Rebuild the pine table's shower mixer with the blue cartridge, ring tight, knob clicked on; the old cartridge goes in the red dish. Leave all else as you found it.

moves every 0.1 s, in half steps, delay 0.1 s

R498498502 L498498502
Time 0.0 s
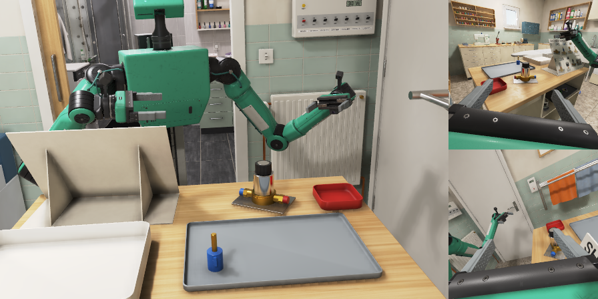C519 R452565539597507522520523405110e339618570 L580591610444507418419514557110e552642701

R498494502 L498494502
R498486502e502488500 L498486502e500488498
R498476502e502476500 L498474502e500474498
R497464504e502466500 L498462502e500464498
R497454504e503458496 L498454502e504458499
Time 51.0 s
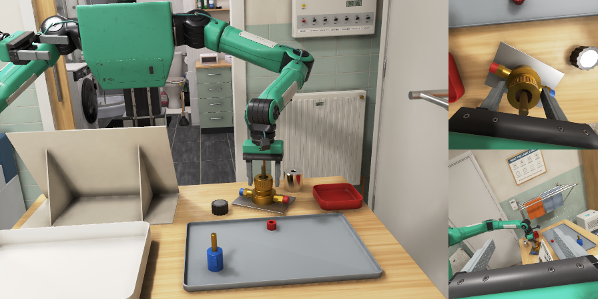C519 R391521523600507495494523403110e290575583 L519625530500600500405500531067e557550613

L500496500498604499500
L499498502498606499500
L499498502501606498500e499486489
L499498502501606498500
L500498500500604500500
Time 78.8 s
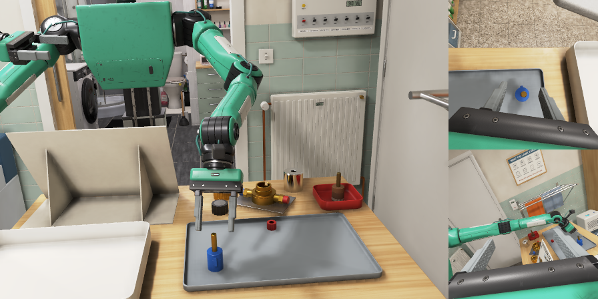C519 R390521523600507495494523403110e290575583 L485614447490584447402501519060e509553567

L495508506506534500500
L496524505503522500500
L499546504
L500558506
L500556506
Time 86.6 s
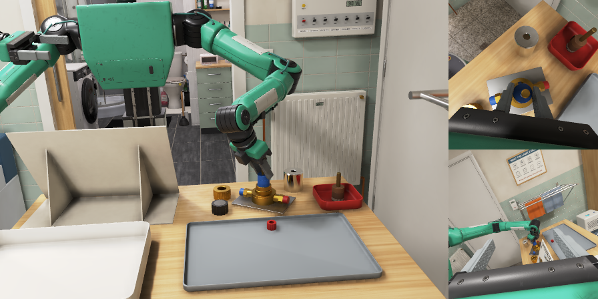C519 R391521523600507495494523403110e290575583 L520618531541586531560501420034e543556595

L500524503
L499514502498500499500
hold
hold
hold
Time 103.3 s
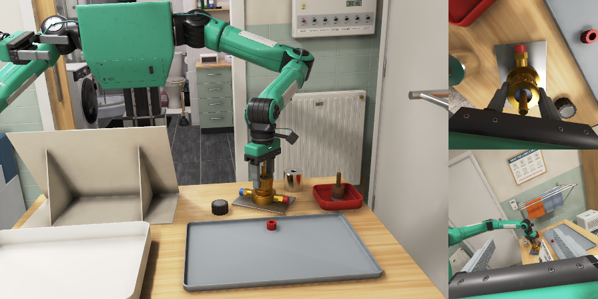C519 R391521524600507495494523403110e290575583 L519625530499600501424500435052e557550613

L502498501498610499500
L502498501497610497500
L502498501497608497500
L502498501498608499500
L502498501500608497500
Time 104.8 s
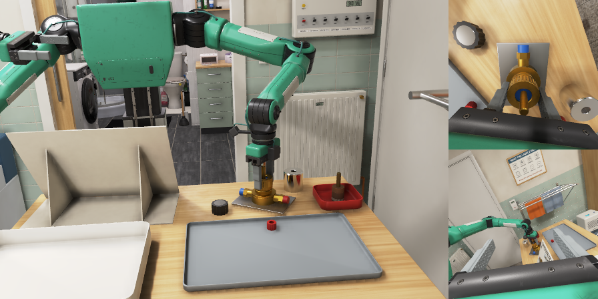C519 R391521523600507495494523403110e290574583 L519625529500600501570499571052e558543611

L498498499497608500500
L498498499497604500500
L498498499497590500500e499490492
L498498499500570500500
L500498500500540500500
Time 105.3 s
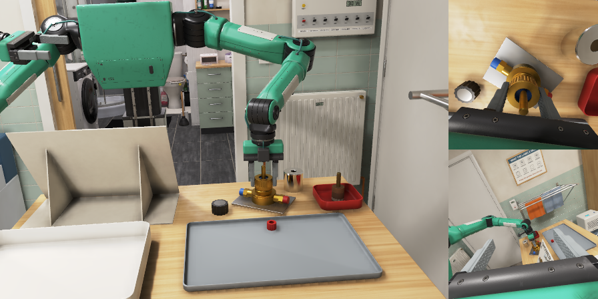C519 R391521524600507495494523403110e290575583 L519625529500600501599500487052e558541610

hold
hold
hold
L500498500500500500515
hold
hold
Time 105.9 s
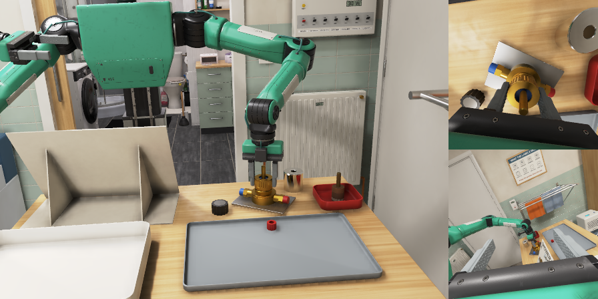C519 R391521524600507495494523403110e290575583 L519625529500600501597500475053e558541609

hold
L500498503499484502500
L499498504499458502500
L499498504500432500500
L499498504500410500500
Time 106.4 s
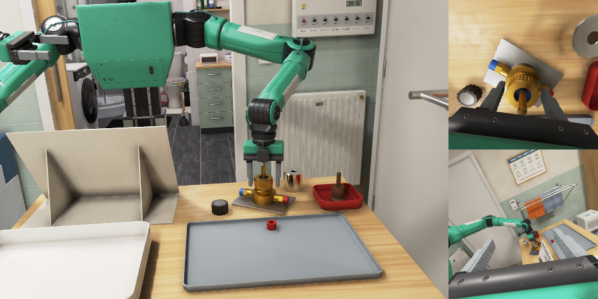C519 R391521523600507495494523403110e290575583 L519625529499600500599501490067e558541610

L499498504500394500500
L499498504500392500500
L499498504500392500500
L499496502499392502500
L499498502499390502500
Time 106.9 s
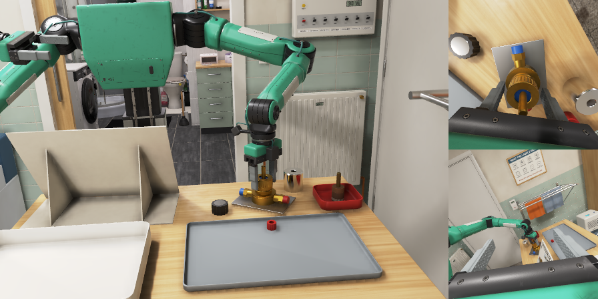C519 R391521523600507495494523403110e290575583 L519625530500600500567500574067e558543611

L499498504499392502500e497506497
L499498504500394500500
L500498503500392500500
L497498503499392502500
L497498503499392502500
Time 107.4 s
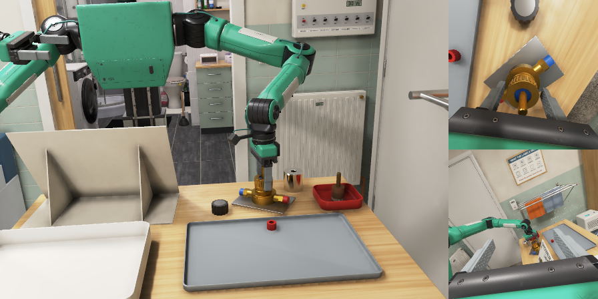C519 R391521523600507495494523403110e290575583 L519625530500600500471500596067e558545612

L500498503500392500500
L499498502500394500500e497502495
L499496502499392502500
L500496500499392502500
L499500502500392500500
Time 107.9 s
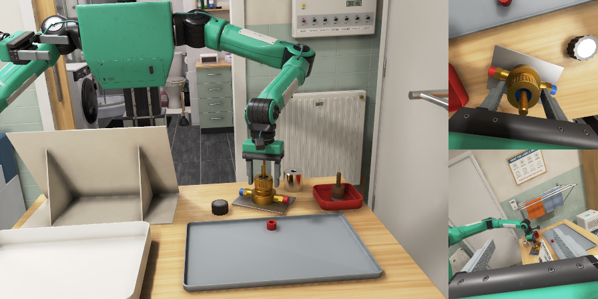C519 R391521523600507495494523403110e290575583 L519625530500600500403500526067e558547613

L497498500500392500500
L499498502500392500500
L499498502499392502500
L499498502499392502500
L499498502500392500500
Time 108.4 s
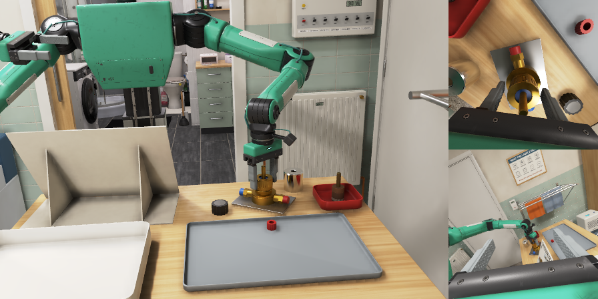C519 R391521523600507495494523403110e290575583 L519625530500600500427500431067e557550613

L499498502500392500500
L497498500500392500500
L497498500499392502500e494508495
L499498502499392502500
L500498503500402500500
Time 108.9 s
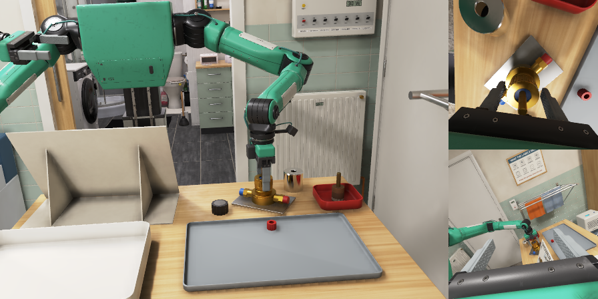C519 R391521523600507495494523403110e290574583 L519625529500600500511500401067e556553614

L499498502502418501500
L500498500500446500500
L499498502500476500500
hold
hold
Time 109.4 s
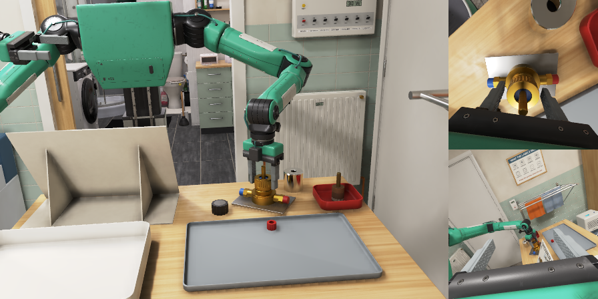C519 R391521523600507495494523403110e290574583 L519625529500600500575500433067e555555614

hold
L499498502500500500460
L499498502500500500460
L500498503500500500460
L502498501498500499490
L500498503498514499490
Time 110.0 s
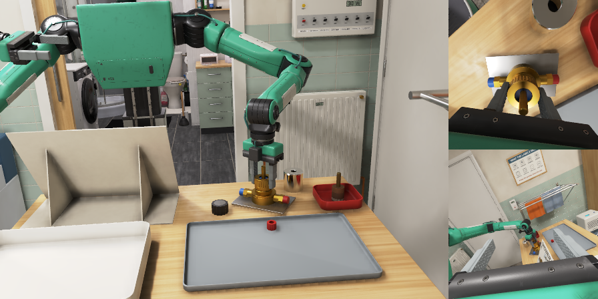C519 R391521523600507495494523403110e290574583 L519625529500600501575500433052e555555614

L502498501500540500490
L502498501498568499500
L502498501498592499500
L503498503498606499500
L503498503498608499500
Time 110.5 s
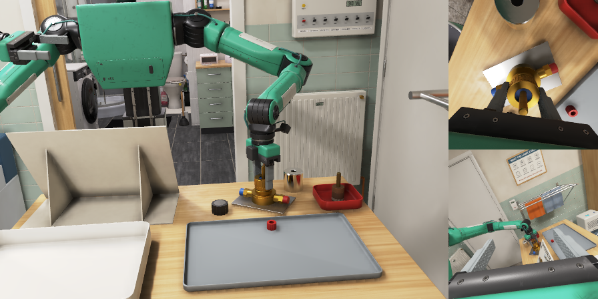C519 R391521524600507495494523403110e290574583 L519625529500600500536501407052e556554614

L503498503498608499500
L503498503498610499500
L503498503498610499500e504484493
L503498503498608499500
L503498503498608499500
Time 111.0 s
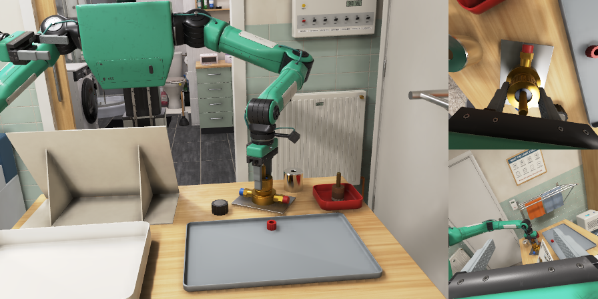C519 R391521523600507495494523403110e290575583 L519625530499600501439500421052e557550613

L503498503498608499500
L502498501497608497500
L502498501497610497500
L502498501498608499500
L500498503498606499500
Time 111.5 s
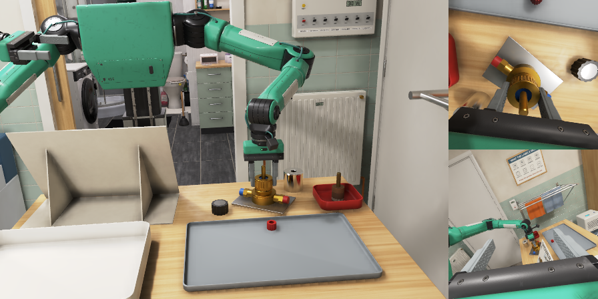C519 R391521523600507495494523403110e290575583 L519625530499600501401499511052e557548613

L500498503498608499500
L500498503497608497500e501488493
L499498502497610497500
L499498502497608497500
L499498502497608497500
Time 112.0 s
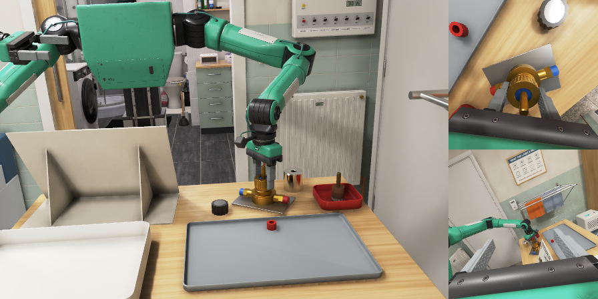C519 R391521523600507495494523403110e290575583 L519625530499600501457499590052e558545612

L499498502497608497500
L499498502497608497500
L499498502498608499500
L499498502498608499500
L499498502498608499500
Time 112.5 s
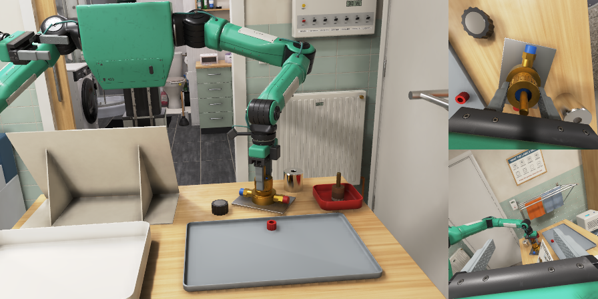C519 R391521523600507495494523403110e290575583 L519625529500600501545499589052e558544611

L499498502498608499500e500488494
L499498502498608499500
L499498502498598499500
L500498503498582499500
L500498503498556499500
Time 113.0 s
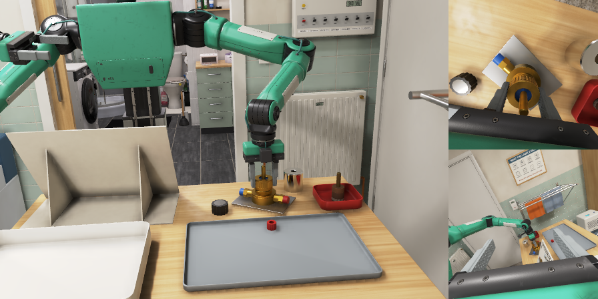C519 R391521523600507495494523403110e290574583 L519625529500600501600500501052e558542610

L502498501498524499500
hold
hold
hold
L502498501498500499515
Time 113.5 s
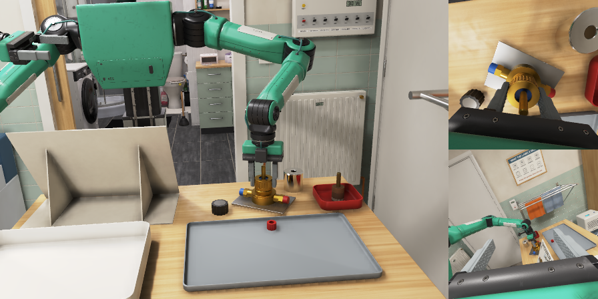C519 R391521523600507495494523403110e290574583 L519625529500600501597500476052e558541610

hold
hold
hold
L497496503499484502500
L497496503499458502500
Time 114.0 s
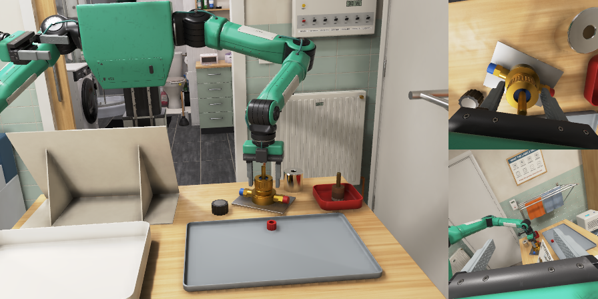C519 R391521523600507495494523403110e290574583 L519626529500600500597500477067e558541610

L499498502500430500500
L499498502500406500500
L500498503499396502500
L499498504499392502500
L499498504500390500500e497504495
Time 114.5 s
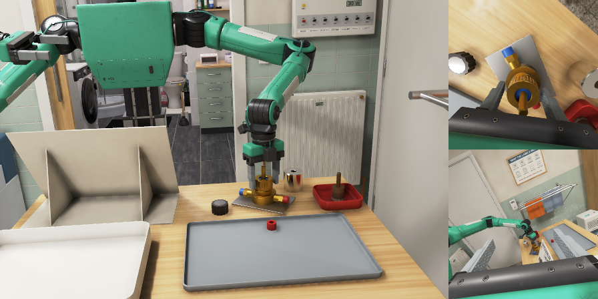C519 R391521523600507495494523403110e290574583 L519625529500600500585500552067e558543611

L499498504502392501500
L499498502499390502500
L499498502499390502500
L499498504499390502500
L499498504499390502500
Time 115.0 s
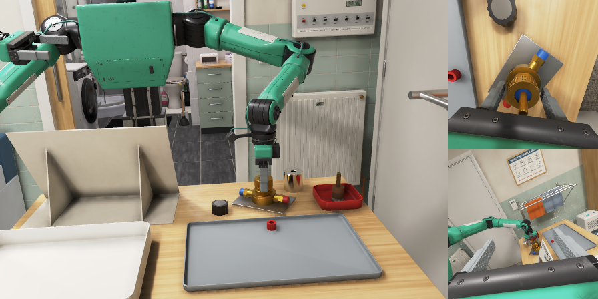C519 R391521523600507495494523403110e290574583 L519625530500600500499500600067e558544611

L499498504500392500500
L499498502500392500500
L499498502499390502500e497506497
L499498502499390502500
L499496502500390500500
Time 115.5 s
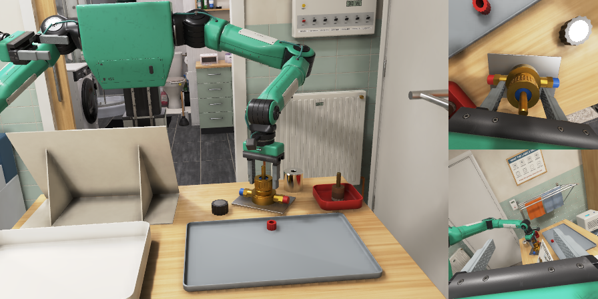C519 R391521523600507495494523403110e290574583 L519626530500600500413500550067e558547613

L499498502500390500500
L499498502499392502500
L499498502499390502500
L499498502500390500500
L499498502500392500500e495508496
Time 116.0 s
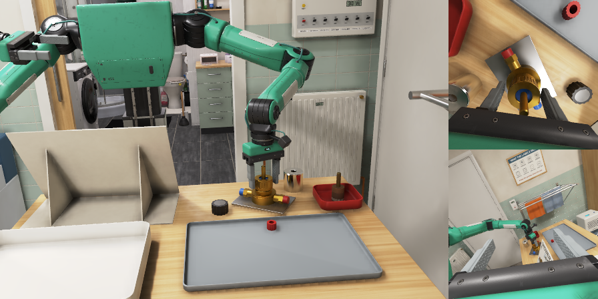C519 R391521523600507495494523403110e290574583 L519625530500600500413500451067e557549613

L499498502499392502500
L498496499499392502500
L499498502502390501500
L499500502502390501500
L498498499500400500500
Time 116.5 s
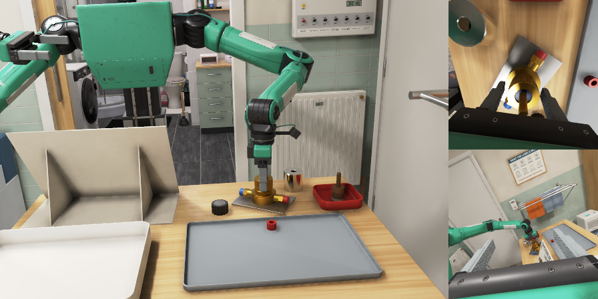C519 R391521523600507495494523403110e290575583 L519625530500600500497500400067e556552614

L499498502500418500500
L499498502500446500500
L499498502498476499500
hold
L500498503500500500500
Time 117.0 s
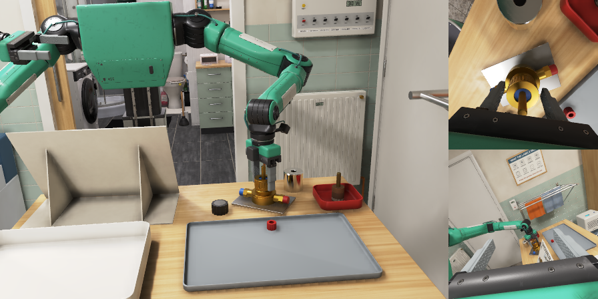C519 R391521523600507495494523403110e290575583 L519625529500600500548500412067e555554614

hold
hold
L499498502500500500460
L499498502500500500460
L499498502500500500460
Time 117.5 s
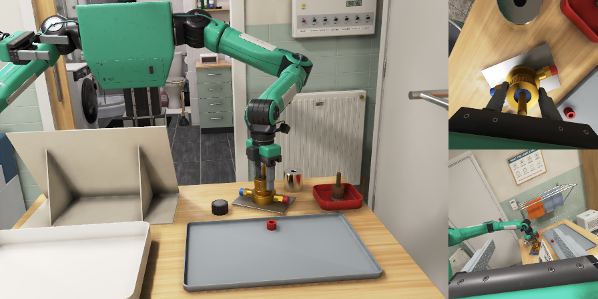C519 R391521523600507495494523403110e290575583 L519626530500600501548500412052e555554614

L500498500498500499490
L500498500498514499490
L500498500498540499490e501490493
L502498501498566499500
L502498501498586499500
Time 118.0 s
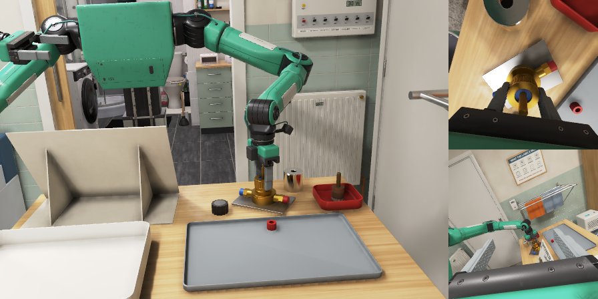C519 R391521524600507495494523403110e290575583 L519626530500600501530501405051e556553614

L500498503498600499500
L500498503498604499500
L500498503498604499500
L500498503498604499500
L500498503498604499500
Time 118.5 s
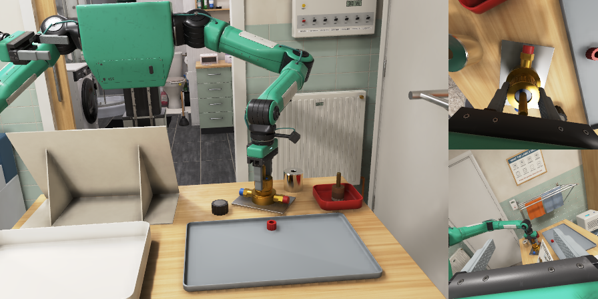C519 R391521523600507495494523403110e290575583 L519626530500600500441500420051e557551613

L500498503498604499500
L500498503498602499500
L500498503498602499500
L502498504501596498500e501488493
L502498504501582498500
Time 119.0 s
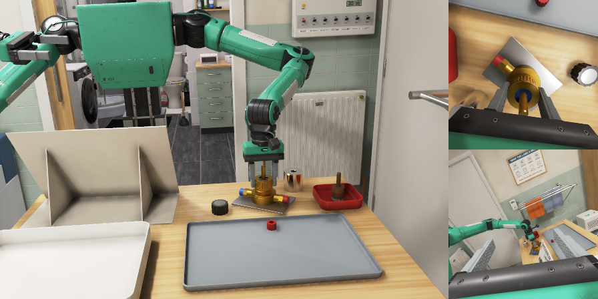C519 R391521523600507495494523403110e290575583 L519626530500600500400500503051e557549613

L502498504500566497500
L500498503500554497500
L500498503500546500500
L500498503500540500500
L499498502498532499500
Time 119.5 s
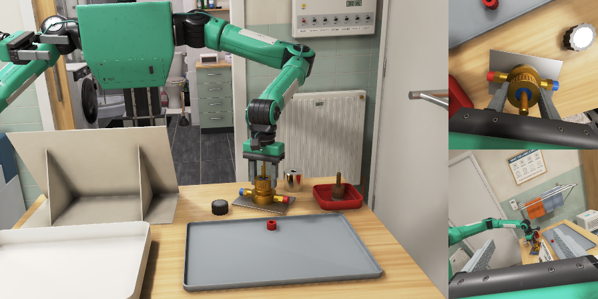C519 R391521524600507495494523403110e290575583 L519626530499600500415500552051e558547613

hold
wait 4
L497498503
L497498503501504498500
hold
hold
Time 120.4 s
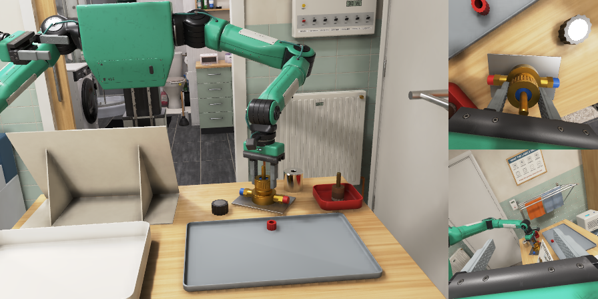C519 R391521523600507495494523403110e290575583 L519626530500600500420500560052e558547613

L496498502500504500522
hold
hold
hold
L500494503
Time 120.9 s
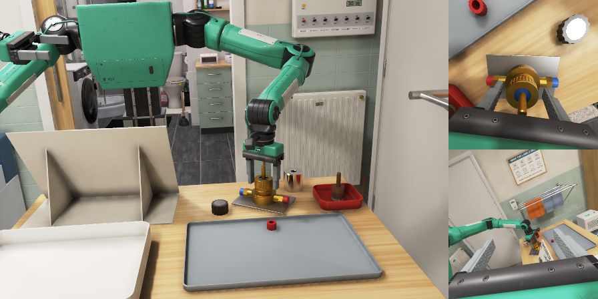C519 R391521523600507495494523403110e290575583 L519626530500600500421500562074e558547612

L500480503
L500464500497498500500
L498454487490488502500
L498454472483478504500
L499466455479472506500
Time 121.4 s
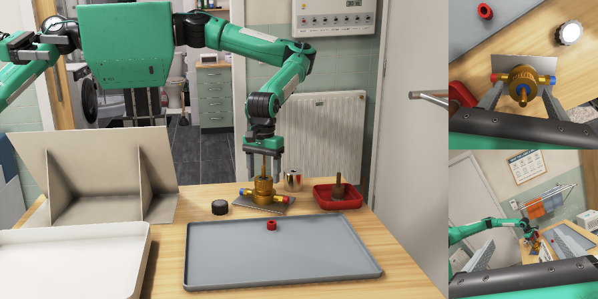C519 R391521523600507495494523403110e290575583 L519620529499600497419501559074e559544614

L501484443476472506500
L501498438476474506500
L501506438476472506500
L501510440478472508500
L501512440476472506500
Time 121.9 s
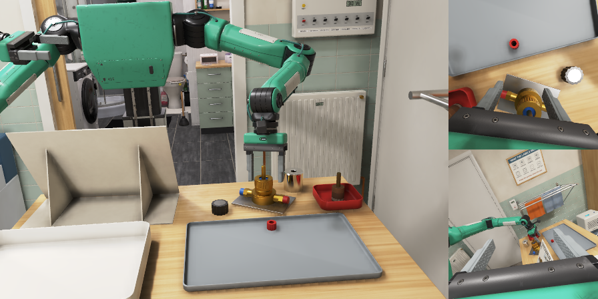C519 R391521523600507495494523403110e290575583 L519616513497597476407506535074e557546612

L499516442476474506500e483518480
L501518443476474506500
L503520444476472506500
L501522446476472506500
L500524450476474506500
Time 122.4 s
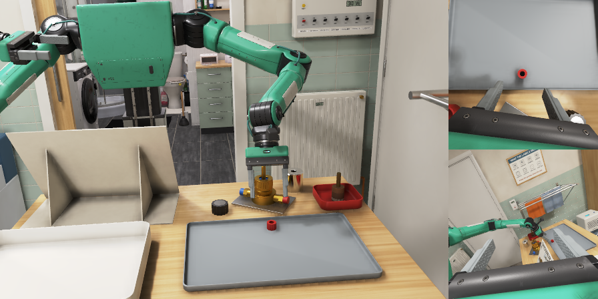C519 R391521523600507495494523403110e290574583 L520621497500590456400504508074e553552607

L501524459479478506500
L501516477487486502500
hold
hold
hold
